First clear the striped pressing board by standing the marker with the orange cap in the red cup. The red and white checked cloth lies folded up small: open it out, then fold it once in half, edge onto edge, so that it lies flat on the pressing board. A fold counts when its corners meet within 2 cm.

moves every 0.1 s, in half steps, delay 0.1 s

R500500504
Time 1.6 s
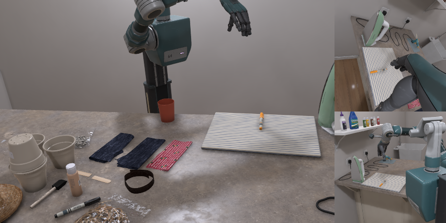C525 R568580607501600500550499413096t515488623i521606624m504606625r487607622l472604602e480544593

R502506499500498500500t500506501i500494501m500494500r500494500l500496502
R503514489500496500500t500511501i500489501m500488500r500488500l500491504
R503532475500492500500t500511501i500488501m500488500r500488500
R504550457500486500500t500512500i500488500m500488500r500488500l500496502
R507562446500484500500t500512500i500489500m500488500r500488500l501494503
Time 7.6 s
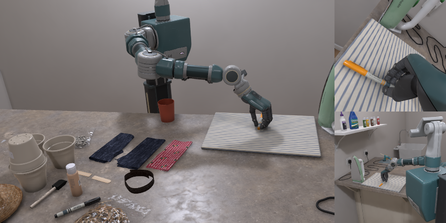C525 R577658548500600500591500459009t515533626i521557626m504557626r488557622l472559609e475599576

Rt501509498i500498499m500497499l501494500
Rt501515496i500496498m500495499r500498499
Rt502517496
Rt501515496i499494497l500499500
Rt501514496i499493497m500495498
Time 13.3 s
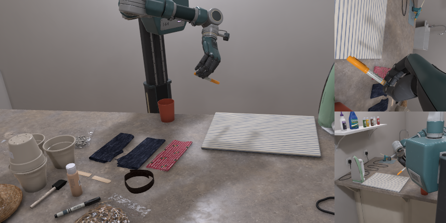C525 R523611571440579489542520412006t515534625i521556626m504556625r487553621l472551609e467538575

R428500539489526528500e533456515
R428500539489526528500e530466515
R427502538489526528500e533470515
R426502536488526526500e530476515
R428500535488526526500e534476517
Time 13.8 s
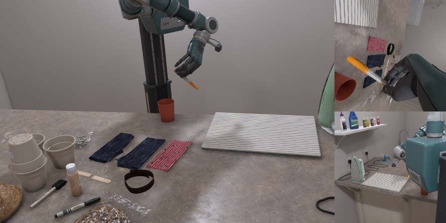C525 R504612580422563497517516403006t515534625i521556626m504556625r487553621l472551609e474530579

R429502537488526526500e532486513
R427502538488526526500e535486516
R426502536488526526500e527498509
R428500535488526526500e515510502
R442502528489522521500
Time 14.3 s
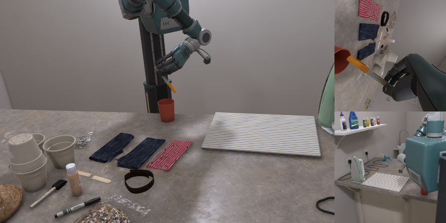C525 R482611589411543511490504401006t515534625i521556626m504556625r487553621l472551609e482526582

R461502521492514514500
R481500514498508508500
hold
hold
hold
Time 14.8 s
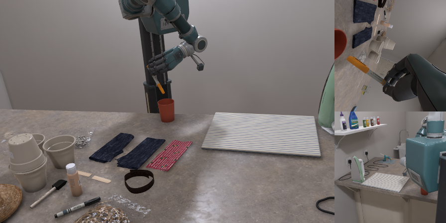C525 R477611592409537516483500401006t515534625i521556626m504556625r487553621l472551609e482528581

hold
R504504500
R511510498
R518522496497500499500
R524532493
R520546495
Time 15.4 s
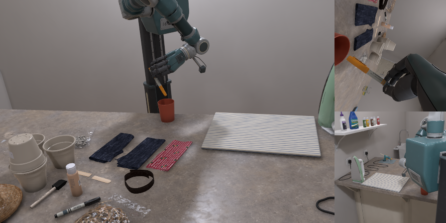C525 R480616591409538516483500402006t515534625i521556626m504556625r487553621l472551609e485532581

R514556496
R505562501
R501564502
R500560504
R502552503e502552496
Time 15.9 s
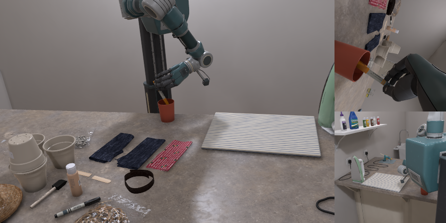C525 R482630590409538516483500402006t515534625i521556626m504556625r487553621l472551609e489543581

R502538503e494542494
R499526503e489536493
R499514503
R499510503
hold
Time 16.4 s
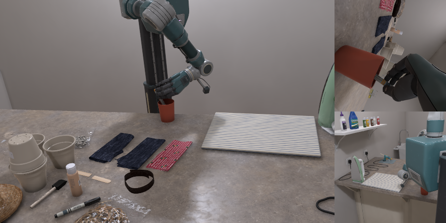C525 R481638590409538516483500402006t515534625i521556626m504556625r487553621l472551609e489553580

hold
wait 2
Rt500509498i500495499m501495498
Rt500503499i500498499m500498499
Rt500499500i500501500m500501500r500501500
Rt500499500i500502500m500502500r500502500l500502500
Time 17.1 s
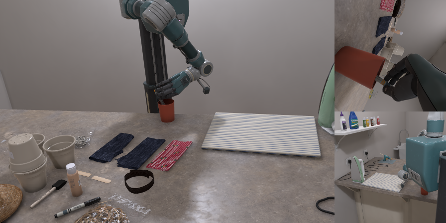C525 R482638590409538516483500402008t515533625i521556626m504556625r487553621l472551609e489553580

Rt500499500i500502500m500502500r500503500l500503500
Rt500498500i500503500m500503500r500503500l500504500
Rt500495500i500506500m500506500r500508500l500508500
Rt500491499i500510500m500511500r500513501l500517500
Rt500491499i500511500m500512500l500514500
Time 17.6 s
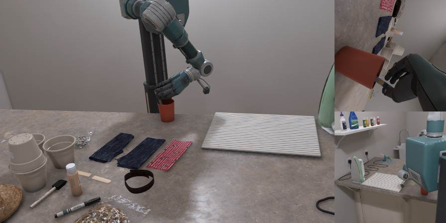C525 R482638590409538516483500402015t515530625i521561626m504560625r487558621l472556609e489553580

Rr500510501l500509500
Rl500506500
Rr500503500
hold
hold
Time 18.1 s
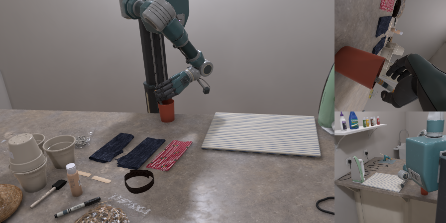C525 R482638590409538516483500402035t515522624i521571626m504572626r487572622l472573609e489553580

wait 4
R502498503
R508492502
R514484501
R527470498
R536454497
R534434498
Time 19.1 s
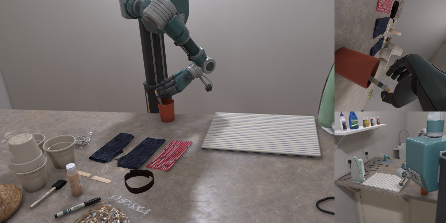C525 R486632589409538516483500402035t515521624i521572626m504572626r487572622l472574609e490549581

R524422497500498500500
R513420490501496495500
R502428480504492488500
R496450463506488480500
R494472448508482474500
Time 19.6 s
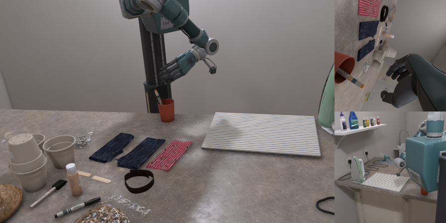C525 R489615584412545512488503401035t515521624i521572626m504572626r487572622l472574609e482532580

R496486439507480470500
R496490439508478467500
R494492440508480467500
R494492440506480468500
R493494439507478470500e387504496
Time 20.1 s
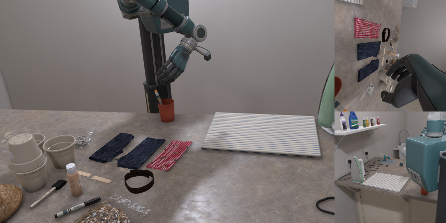C525 R488613569424565502506511401035t515521624i521572626m504572626r487572622l472574609e465524578

R495494438508478467500e371528496
R492494437510478466500e363546502
R492492437508478467500e370554509
R493492439506480468500e381560516
R493496439506480468500e401550523
